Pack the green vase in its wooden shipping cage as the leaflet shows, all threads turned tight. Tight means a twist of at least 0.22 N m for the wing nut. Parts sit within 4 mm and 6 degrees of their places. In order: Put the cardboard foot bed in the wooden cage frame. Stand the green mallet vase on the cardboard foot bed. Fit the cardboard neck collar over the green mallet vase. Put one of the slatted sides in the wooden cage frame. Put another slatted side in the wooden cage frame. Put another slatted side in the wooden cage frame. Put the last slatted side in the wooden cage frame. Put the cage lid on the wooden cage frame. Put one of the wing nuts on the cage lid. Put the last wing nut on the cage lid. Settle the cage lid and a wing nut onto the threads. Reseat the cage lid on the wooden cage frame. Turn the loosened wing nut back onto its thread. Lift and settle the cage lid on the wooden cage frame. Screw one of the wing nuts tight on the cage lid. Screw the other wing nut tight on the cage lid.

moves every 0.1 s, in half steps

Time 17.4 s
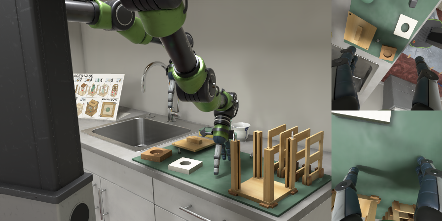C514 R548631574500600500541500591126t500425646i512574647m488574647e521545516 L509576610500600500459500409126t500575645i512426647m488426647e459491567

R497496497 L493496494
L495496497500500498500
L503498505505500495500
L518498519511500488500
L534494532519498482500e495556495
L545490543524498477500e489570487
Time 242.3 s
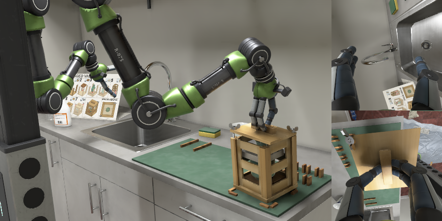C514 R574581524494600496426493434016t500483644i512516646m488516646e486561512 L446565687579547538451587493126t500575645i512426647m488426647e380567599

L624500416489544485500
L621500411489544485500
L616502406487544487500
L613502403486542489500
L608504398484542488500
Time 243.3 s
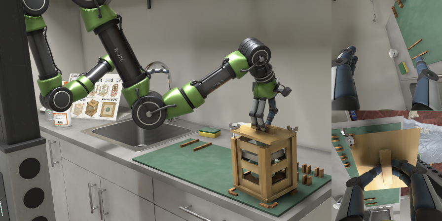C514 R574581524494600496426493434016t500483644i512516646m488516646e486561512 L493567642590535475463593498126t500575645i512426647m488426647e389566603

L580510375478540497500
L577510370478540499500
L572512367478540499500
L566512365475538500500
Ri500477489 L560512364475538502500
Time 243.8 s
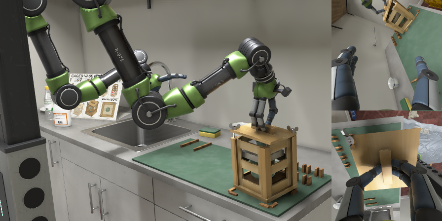C514 R574581524494600496426493434016t500483644i512516646m488516646e485561512 L510570613579528445462592493126t500575645i512426647m488426647e399564605

L555512361476538507500
L549510357475538509500
L545510357475536509500
L538510355475534511500
L532510353476534513500
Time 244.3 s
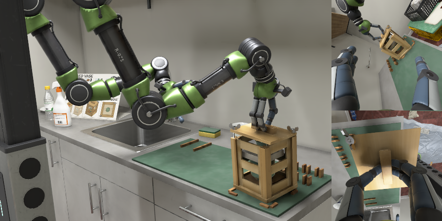C514 R574581524494600496426493434016t500483644i512516646m488516646e485561512 L520573581559521422454588488126t500575645i512426647m488426647e412560603

L524508360478532514500
L519506373480528514500
L512504402483520511500
L507502432488514508500
L500500463
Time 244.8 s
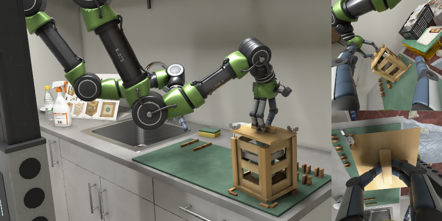C514 R574581524494600496426493434016t500483644i512516646m488516646e485561512 L524574558543514411444582486126t500575645i512426647m488426647e423555599

L497498485498504502500
hold
hold
hold
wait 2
L496498501
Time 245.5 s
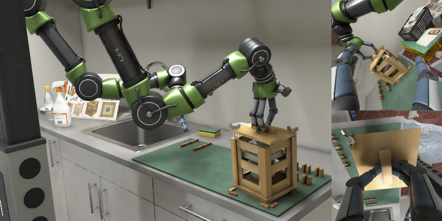C514 R574581524494600496426493434016t500483644i512516646m488516646e485561512 L524574557542514411444581486126t500575645i512426647m488426647e424555599

L495498503
hold
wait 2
R496496501
R497496503500502498500
R497496505500506498500
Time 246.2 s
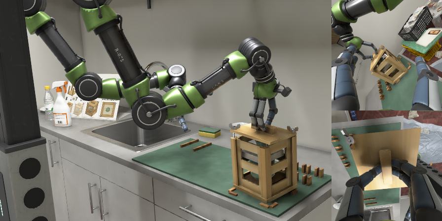C514 R574581524494600496425493434016t500483644i512516646m488516646e485561512 L524574557542514411444581486126t500575645i512426647m488426647e424555599

R498496508500510498500
R498496508502514500500
R500494510502514500500
R498494510502514498500
R498496508500512498500
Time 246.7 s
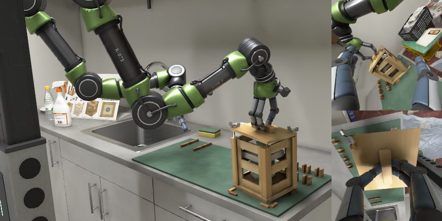C514 R574581526493600497420493441016t500483644i512516646m488516646e485561512 L524574557542514411444581486126t500575645i512426647m488426647e424555599

R497496505500510498500
R497496503
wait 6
R496496501
hold
hold
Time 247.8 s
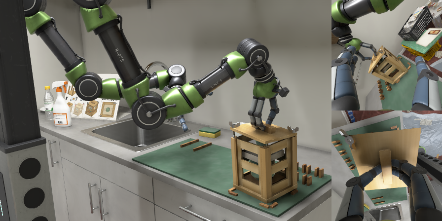C514 R574581526494600498417494444016t500483644i512516646m488516646e485561513 L524574557542514411444581486126t500575645i512426647m488426647e424555599

R496494501
R496494501500502498500
R496496501
hold
R496498501501500496500
hold
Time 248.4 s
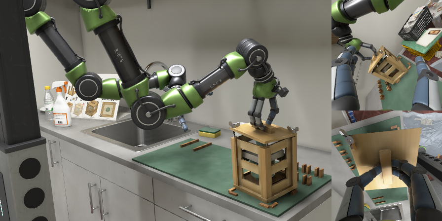C514 R574581527495600498417495445016t500483644i512516646m488516646e484561513 L524574557542514411444581486126t500575645i512426647m488426647e424555599

R494498501499500494500
R494498501
R494500501
R496498501499500496500
R496498501499500496500
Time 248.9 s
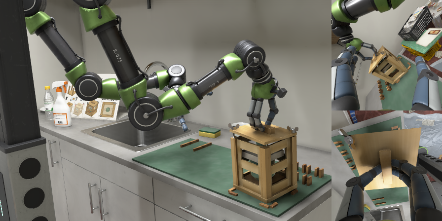C514 R574582527497600498417496445016t500483644i512516646m488516646e482562513 L524574557542514411444581486126t500575645i512426647m488426647e424555599

R496498501499500496500
hold
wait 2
R496496501500500498500
hold
hold
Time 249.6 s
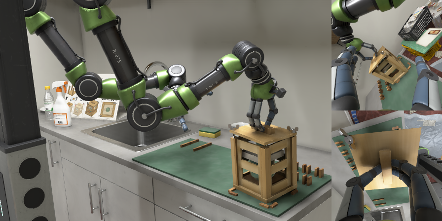C514 R574582527498600498417498445016t500483644i512516646m488516646e481562513 L524574557542514411444581486126t500575645i512426647m488426647e424555599

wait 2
R496496499500500498500
hold
R496498499
R496498501501500496500
hold
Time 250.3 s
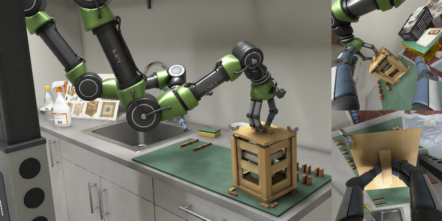C514 R574583527499600498417499445016t500483644i512516646m488516646e481562513 L524574557542514411444581486126t500575645i512426647m488426647e424555599

R494498501499500496500
hold
hold
hold
R496496499500500498500
hold
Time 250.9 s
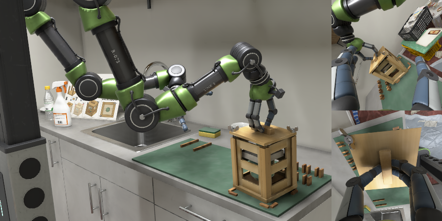C514 R574583527501600498417499445016t500483644i512516646m488516646e480563513 L524574557542514411444581486126t500575645i512426647m488426647e424555599

hold
hold
hold
R496496501498500498500
R496498501499500496500
hold
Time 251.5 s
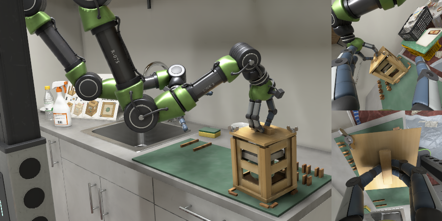C514 R573583527502600498417500445016t500483644i512516646m488516646e479563513 L524574557542514411444581486126t500575645i512426647m488426647e424555599

R496500501499500496500
R496500501499500496500
R496500501499500496500
R494500501499500496500
R496500501499500496500t500525489i500476488
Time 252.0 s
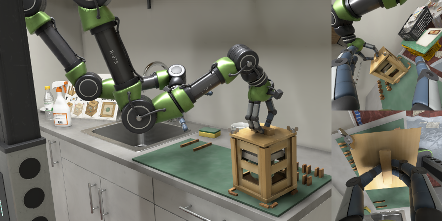C514 R573584527504600497417502445016t500483644i512516646m488516646e477564513 L524574557542514411444581486126t500575645i512426647m488426647e424555599

R496500501
R496500499
R496500499
R496500499
hold
hold
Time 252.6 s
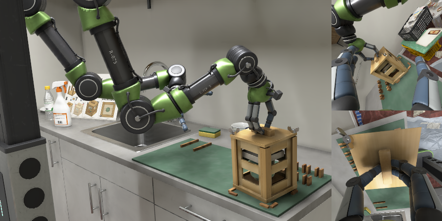C514 R573584527505600497417503445016t500482645i512515646m488515646e476564513 L524574557542514411444581486126t500575645i512426647m488426647e424555599

R496498501
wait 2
R496500501t500514495i500488495m500489496
R496498501t500499500i500499500m500499500
Rt500498500i500501500m500501500
Rt500498500i500503500m500503500
Rt500497500i500504500m500504500
Rt500493500i500509500m500509500
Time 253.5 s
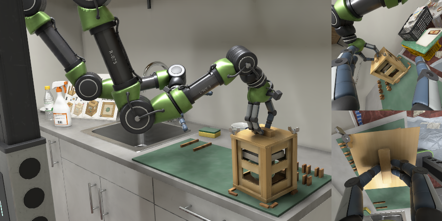C514 R573585527505600497417503445023t500478645i512518646m488518646e476564513 L524574557542514411444581486126t500575645i512426647m488426647e424555599

Rt500490500i500509500m500509500
Rt500494500m500508500
Ri500504500
hold
hold
hold
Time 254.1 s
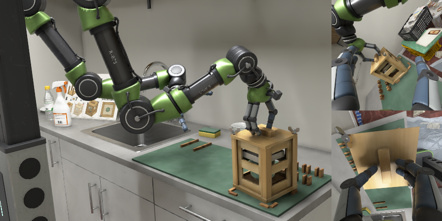C514 R573585527505600497417503445040t500471645i512527646m488528646e476564513 L524574557542514411444581486126t500575645i512426647m488426647e424555599

R498484500
R496468499
R487450501500498500500
R477442503500494502500t500504500i500497500m500496500
R454454506499488506500t500505500i500496500
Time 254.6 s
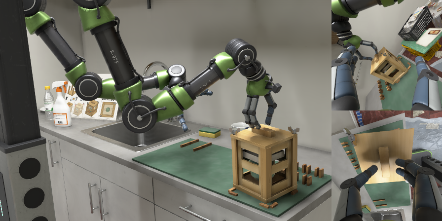C514 R572578527505600497417503444039t500471645i512527646m488527646e478563513 L524574557542514411444581486126t500575645i512426647m488426647e424555599

R431474507500480510500t500505500m500496500
R412502508499474514500t500501500i500500501m500499500
R408520509499472514500t500507498i500495499m500494499
R420526508499478512500t500501500i500498500m500498500
R441520507498484508500t500507498i500495499m500495499
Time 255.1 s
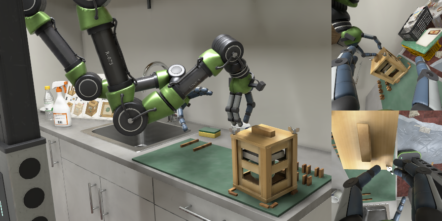C514 R556578529498600496428496431026t500479644i512522646m488521646e470565512 L524574557542514411444581486126t500575645i512426647m488426647e424555599

R469510503t500498501i500501501m500501501
R485504503500496502500i500501501
hold
hold
R496498499
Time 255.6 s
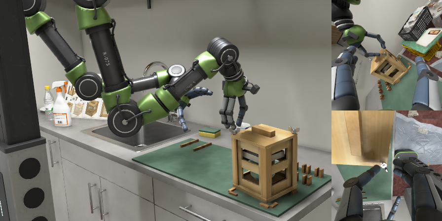C514 R552579529496600496431494428028t500477645i512522647m488522647e467566512 L524574557542514411444581486126t500575645i512426647m488426647e424555599

R496500499
R496508499
R498520500
R498528500
R498528500500502500500
R497518495500514500500
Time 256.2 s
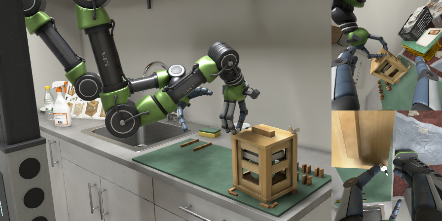C514 R552584529496600496431494428028t500477645i512522647m488522647e465566512 L524574557542514411444581486126t500575645i512426647m488426647e424555599

R496508491500528500500
R493500486500540500500
R489498485500544500500
R485498484500544500500
R485498486500542500500t500502500 L496498499
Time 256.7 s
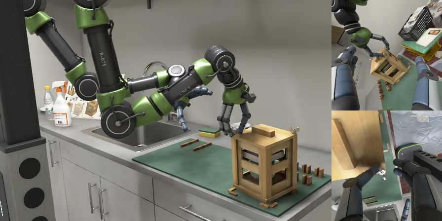C514 R551585527494600497414494449030t500475646i512522647m488522647e462567512 L524574558542514411444581486126t500575645i512426647m488426647e424555599

R488498489498528498500t500503500
hold
R494498499498504500500t500504499
Rt500504499
hold
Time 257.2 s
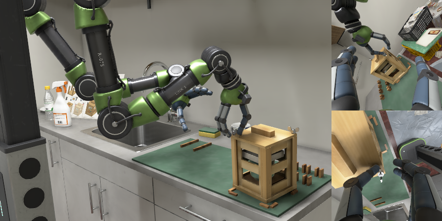C514 R550585526494600497409494460030t500476646i512522647m488522647e460567512 L524574557542514411444581486126t500575645i512426647m488426647e424555599

Rt500504499
R496486499500490500500
R498474498500478500500
R499464496500456500500
R497466495500434500500t500503499
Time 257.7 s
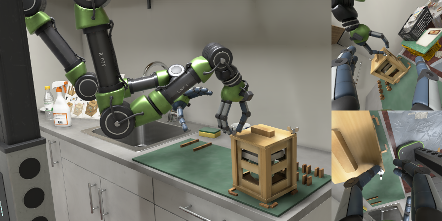C514 R550582525494600497414493450028t500477646i512522647m488522647e462567512 L524574557542514411444581486126t500575645i512426647m488426647e424555599

R485474501500416500500
R471486512502404500500t500500499
R470500516502402500500t500498501
R478510514502406500500
R490518506502424500500t500498501
